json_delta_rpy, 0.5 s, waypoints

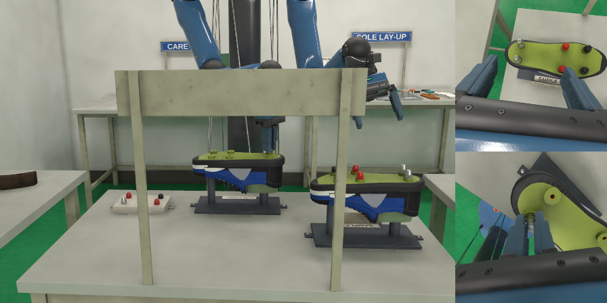R 494 121 970, 0 0 -100, 79 -61 0, 14. L 639 408 1085, 61 21 -77, 6 -97 -21, 94. Base. Camera 1803 151 1304, -96 -12 -26, -12 99 -2

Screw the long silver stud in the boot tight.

{"right": {"position": {"x": 0.4, "y": 0.1, "z": -0.2}, "rotation": {"roll": 0.0, "pitch": 0.0, "yaw": -1.0}, "grip": 0.27}, "left": {"position": {"x": 0.0, "y": -0.1, "z": 0.0}}, "base": {"forward": -0.1, "left": 0.0, "turn_left": 0.0}}
